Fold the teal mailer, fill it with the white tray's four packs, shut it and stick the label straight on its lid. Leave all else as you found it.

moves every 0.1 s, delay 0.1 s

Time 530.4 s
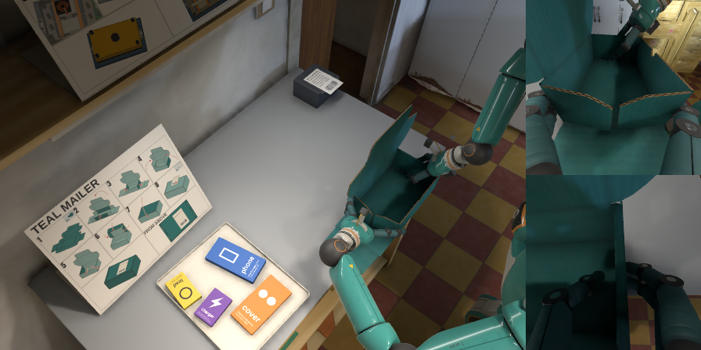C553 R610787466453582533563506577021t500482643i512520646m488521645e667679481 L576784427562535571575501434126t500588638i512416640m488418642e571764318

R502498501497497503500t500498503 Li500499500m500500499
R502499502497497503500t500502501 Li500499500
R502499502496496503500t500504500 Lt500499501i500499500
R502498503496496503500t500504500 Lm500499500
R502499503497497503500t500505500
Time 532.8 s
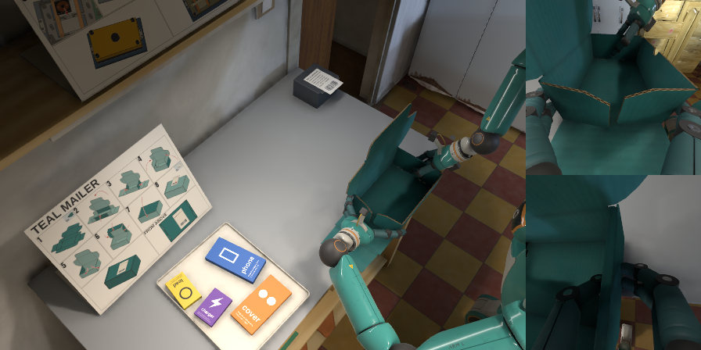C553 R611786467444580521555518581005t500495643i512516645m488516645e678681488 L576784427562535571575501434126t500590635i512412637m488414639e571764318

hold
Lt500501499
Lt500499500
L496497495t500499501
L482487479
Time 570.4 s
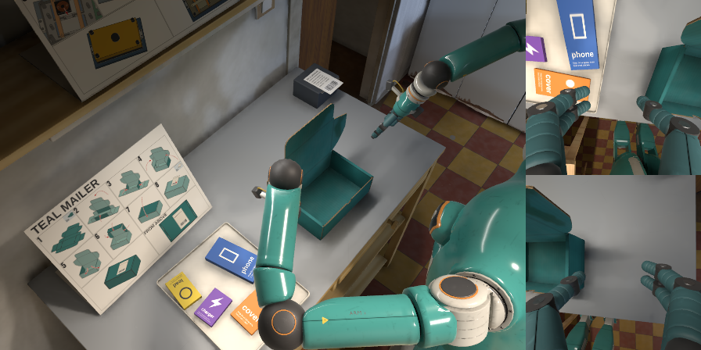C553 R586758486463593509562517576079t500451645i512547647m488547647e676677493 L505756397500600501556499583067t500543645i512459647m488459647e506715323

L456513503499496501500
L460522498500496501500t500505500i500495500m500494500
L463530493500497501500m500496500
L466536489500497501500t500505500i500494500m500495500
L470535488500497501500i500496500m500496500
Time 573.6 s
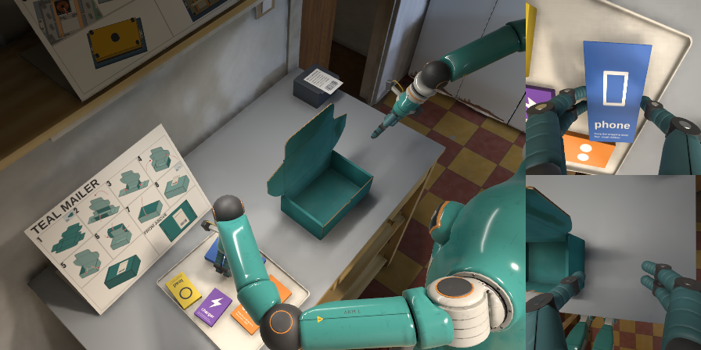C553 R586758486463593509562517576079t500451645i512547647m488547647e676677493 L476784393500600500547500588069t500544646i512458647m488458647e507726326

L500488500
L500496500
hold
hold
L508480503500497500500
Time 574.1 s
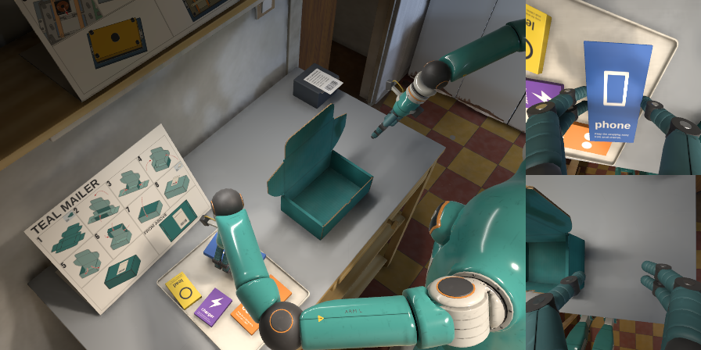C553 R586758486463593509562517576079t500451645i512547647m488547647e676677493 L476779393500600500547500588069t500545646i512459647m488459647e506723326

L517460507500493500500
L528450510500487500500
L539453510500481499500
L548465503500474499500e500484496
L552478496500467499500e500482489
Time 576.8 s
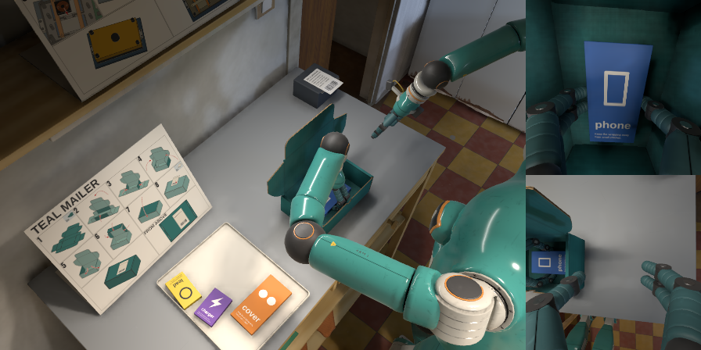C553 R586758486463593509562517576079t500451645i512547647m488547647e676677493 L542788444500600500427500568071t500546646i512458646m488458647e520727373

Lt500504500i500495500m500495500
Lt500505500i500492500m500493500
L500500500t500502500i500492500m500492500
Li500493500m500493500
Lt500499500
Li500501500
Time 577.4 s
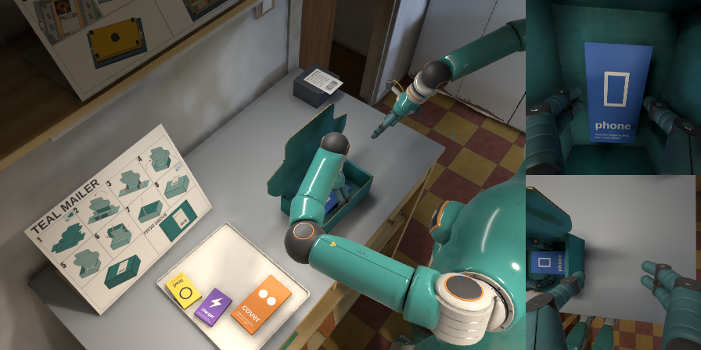C553 R586758486463593509562517576079t500451645i512547647m488547647e676677493 L542788444500600500427500568084t500551646i512450647m488450647e520727373

Lm500501500
Lm500502500
Lm500503500
Li500501500
L500496500
L500477500
L500456500
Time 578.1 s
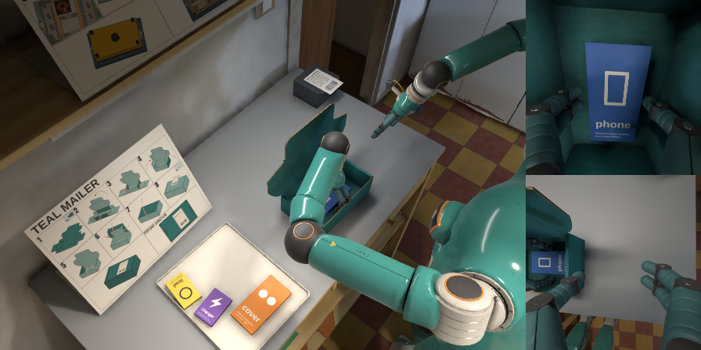C553 R586758486463593509562517576079t500451645i512547647m488547647e676677493 L542786444500600500427500568083t500550646i512450646m488451647e520727373

L500446500
L497449496
L483462478
L469478459m500499500
L462484449
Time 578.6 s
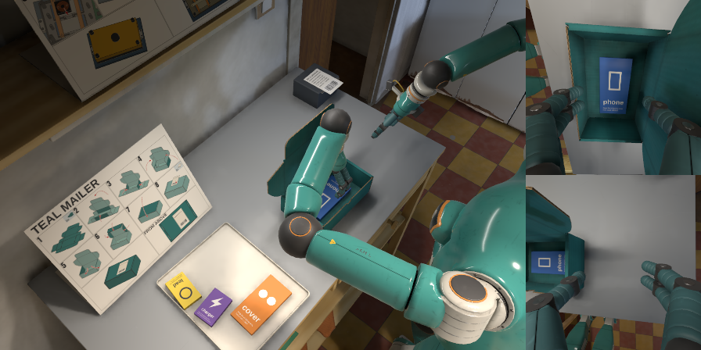C553 R586759486463593509562518576079t500451645i512547647m488547647e676677493 L537762437500600500427500568083t500550646i512450646m488451647e516714370

L462486447
L463488447
L465491446t500501500i500499500m500499500
L466495444499500500500
L468500443
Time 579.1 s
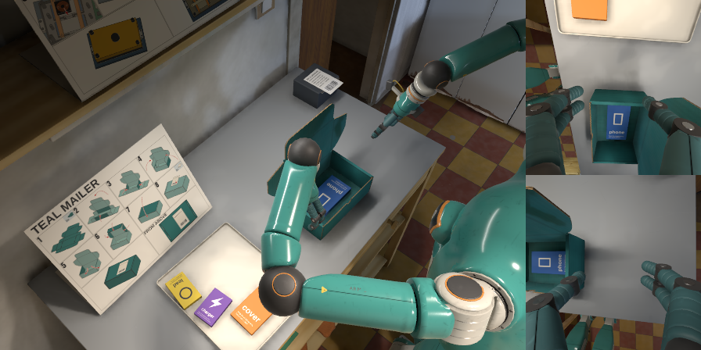C553 R586758486463593509562518576079t500451645i512547647m488547647e676677493 L517755408500600501427500568084t500551646i512450646m488450647e506710338

L469503442
L470506443t500502500i500498500m500499500
L472517445
L474529449499501500500i500499500
L476538455
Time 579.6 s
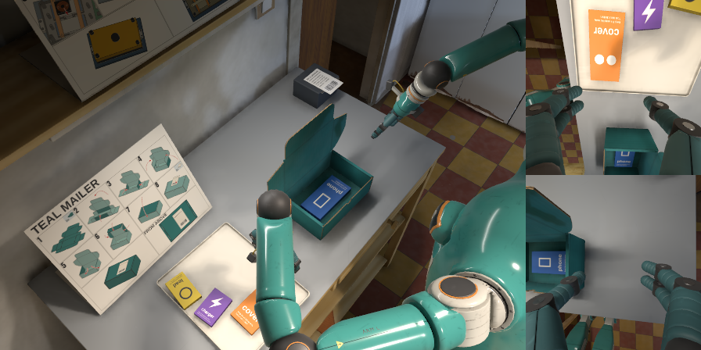C553 R586758486463593509562517576079t500451645i512547647m488547647e676677493 L501761376500600500427500568087t500553646i512449647m488449647e510706305

L480541462
L488528477
L496509492
hold
hold
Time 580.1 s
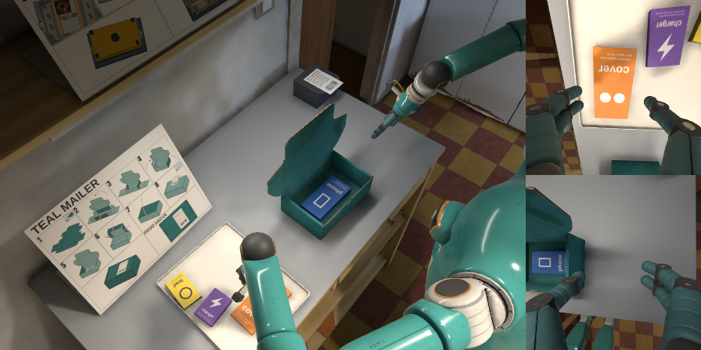C553 R586758486463593509562517576079t500451645i512547647m488547647e676677493 L494774363500600500427500569087t500553646i512449647m488449647e515706292

hold
hold
L501514501
L502526501e498507502
L502527500
L500520500t500499500
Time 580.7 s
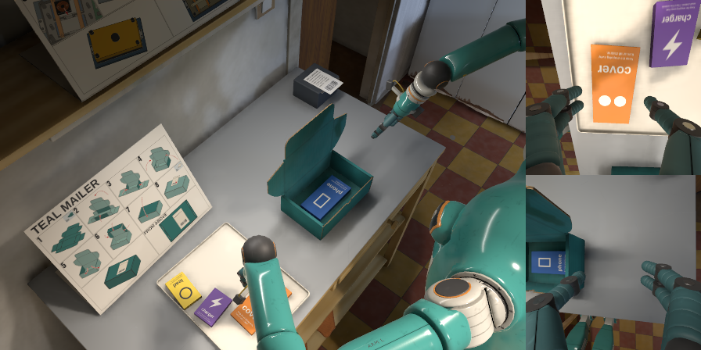C553 R586759486463593509562517576079t500451645i512547647m488547647e676677493 L495780363500600500427501569087t500553646i512449647m488449647e514708293

L500517500
L500515500
L500509500
Li500501500
Lm500501500
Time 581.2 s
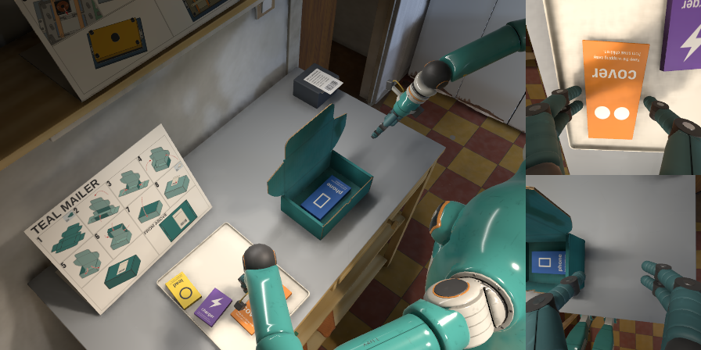C553 R586758486463593509562517576079t500451645i512547647m488547647e676677493 L494788363500600500427501569087t500552646i512448646m488448646e514712294

hold
hold
L501501500i500502501
L501499500t500496500i500506501m500505501
L500499500t500488499i500513500m500513500
Lt500489500i500512500
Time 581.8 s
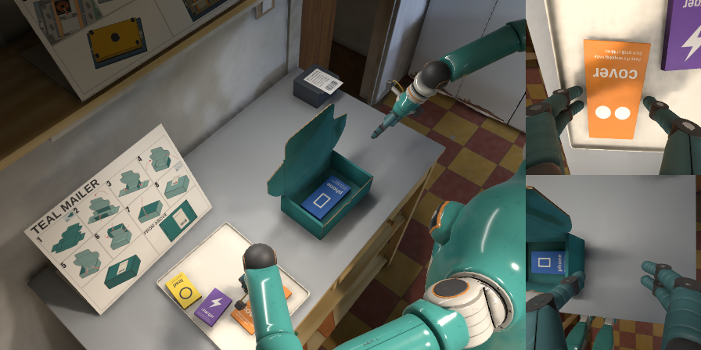C553 R586759486463593509562517576079t500451645i512547647m488547647e676677493 L495788363501600499427501569083t500550646i512451647m488451647e514712294

Lt500492500i500505500m500505500
Lt500502500m500501500
Lt500495500i500506500m500506500
Lt500489499i500511499m500511499
Lt500486499i500511499m500512499
L500499500t500483499i500513499m500514499
L500491500t500483498i500513499
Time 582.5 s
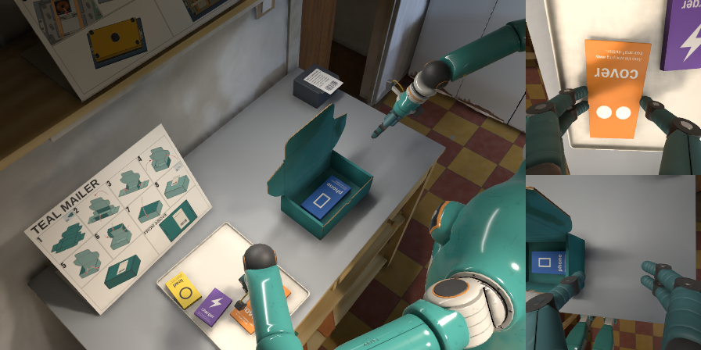C553 R586758486463593509562517576079t500451645i512547647m488547647e676677493 L495788363500600500427500569071t500546646i512458647m488458646e514711294

L500483500t500483498
L500480500
L500481500
L500489500
L500497500
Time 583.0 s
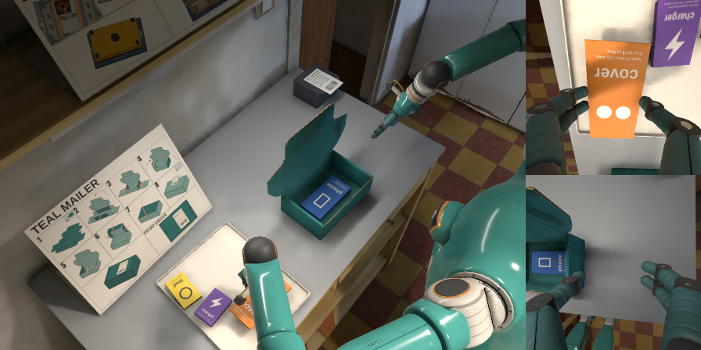C553 R586758486463593509562517576079t500451645i512547647m488547647e676677493 L495779363500600500427500569070t500545645i512458647m488458647e515708293

hold
hold
L503480508
L508460517
L514453528
L520456539
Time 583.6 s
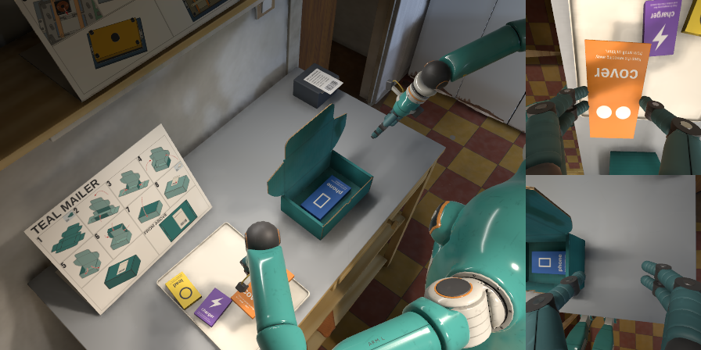C553 R586758486463593509562517576079t500451645i512547647m488547647e676677493 L497768368500600500427500569070t500545645i512458647m488458647e514706295

L524466549e484501545
L526478555500499500500
L529488559
L530496560
L531502558
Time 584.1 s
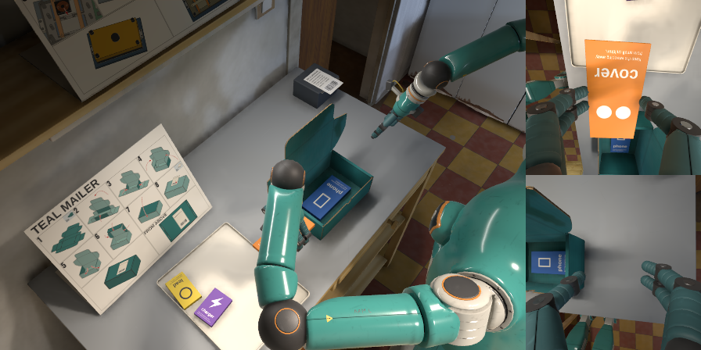C553 R586758486463593509562517576079t500451645i512547647m488547647e676677493 L511754397500600500427500568070t500545645i512458647m488458647e506707321

L534505557
L536510555
L537514554
L538517552
L537519550
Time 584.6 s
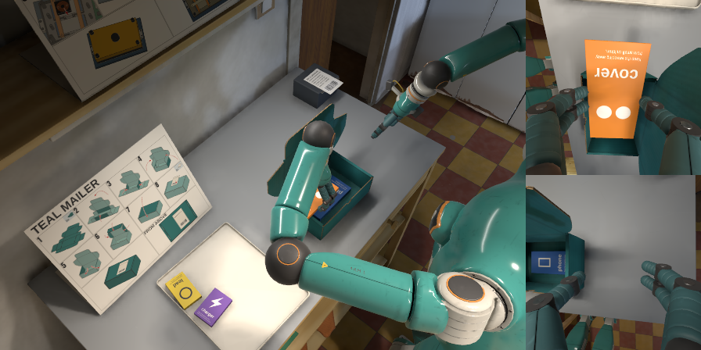C553 R586758486463593509562517576079t500451645i512547647m488547647e676677493 L530759428500600499427500568070t500545645i512458647m488458647e509712354

L530525540
L522531528
L511539514
L503541504
L500533500
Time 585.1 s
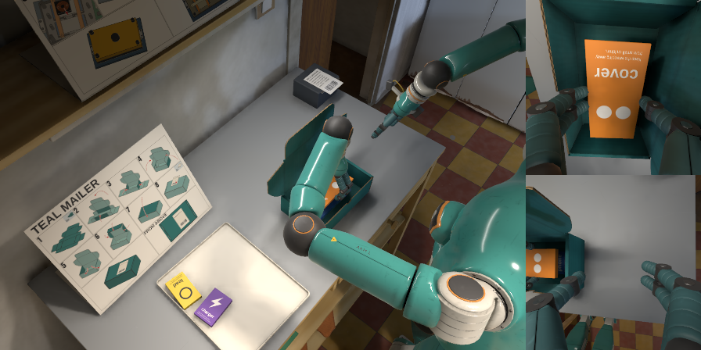C553 R586758486463593509562517576079t500451645i512547647m488547647e676677493 L542776444500600499427500568070t500545645i512458647m488458647e519720374

L500522500
L500511500
Lt500487499i500510499m500510499
Lt500496500i500503500m500504500
Lt500501500i500499500m500499500
Lt500502500i500498500m500498500
Lt500503500i500497500m500497500
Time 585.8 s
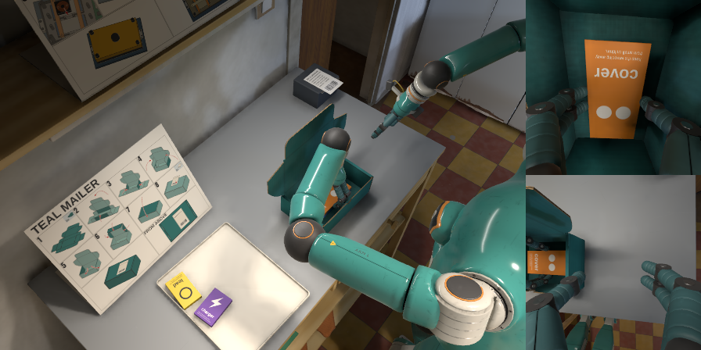C553 R586758486463593509562517576079t500451645i512547647m488547647e676677493 L542784444500600500427500568073t500547645i512457647m488457647e519726373

Lt500504500i500496500m500496500
Lt500505500i500494500m500494500
Lt500502500
hold
hold
hold
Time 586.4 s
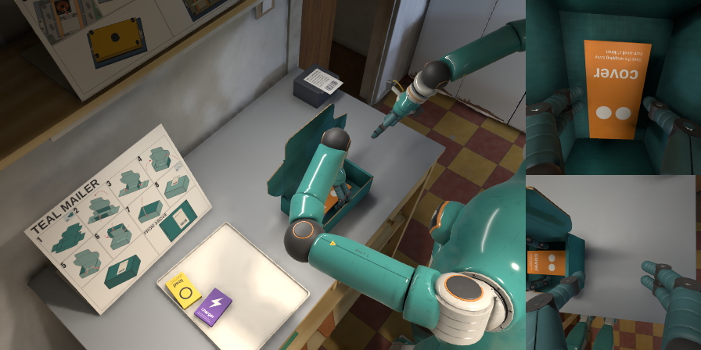C553 R586758486463593509562517576079t500451645i512547647m488547647e676677493 L542784444500600500427500568084t500551645i512450647m488450647e519726373

hold
L500481500
L500461500
L500453500
L497457496t500499500i500501500m500501500
L483467478500499500500
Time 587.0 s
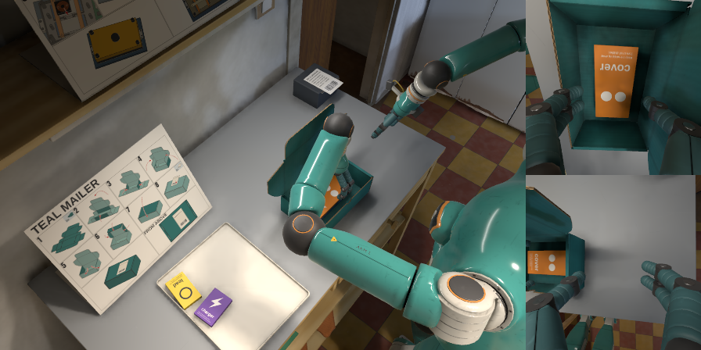C553 R586758486463593509562517576079t500451645i512547647m488547647e676677493 L542768444500600500427500568084t500551645i512450647m488450647e518719374

L468478457t500498500
L461484447500498499500i500501500m500501500
L461486447t500500501
L463488447499499500500t500497500i500503500m500503500
L464490446499498500500t500498500
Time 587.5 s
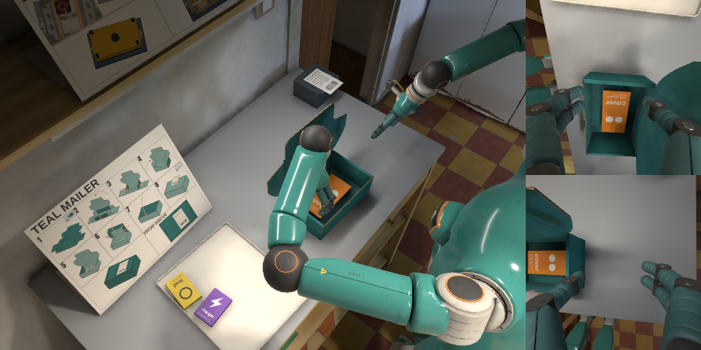C553 R586758486463593509562517576079t500451645i512547647m488547647e676677493 L524757419500600501425499566082t500550646i512451647m488451647e508712351

L463494444499498500500t500496500i500503500m500503500
L463498443499498500500t500499500
L458501447499497500500t500498500i500503500m500503500
L453502455499497500500t500499500i500501500m500501500e507490455
L446503462500497500500i500503500m500503500
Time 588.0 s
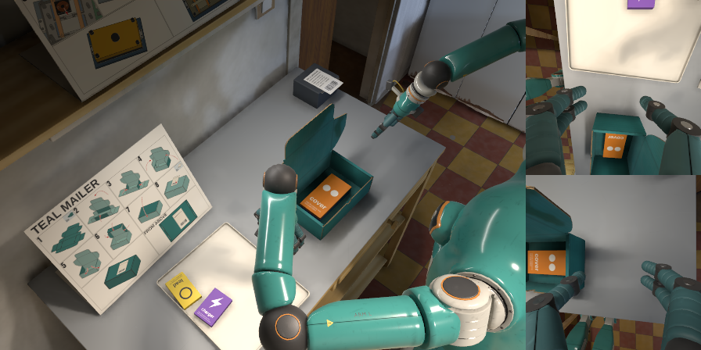C553 R586758486463593509562517576079t500451645i512547647m488547647e676677493 L503755389500600500422500563075t500546646i512455647m488455647e506708318

L443506467500497500500t500495500i500506500m500505500
L445517469499498500500t500499500i500501500m500501500
L449528469499498501500t500495500i500504500m500504500
L457539469500498501500t500501500i500499500m500499500
L465542471500498501500i500499500
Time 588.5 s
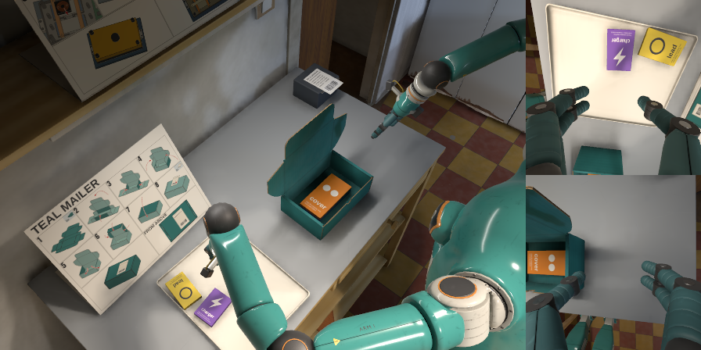C553 R586758486463593509562517576079t500451645i512547647m488547647e676677493 L474764371501600500419501559067t500543646i512459647m488458647e509708306

L480528482
L494510494t500501500
hold
hold
hold
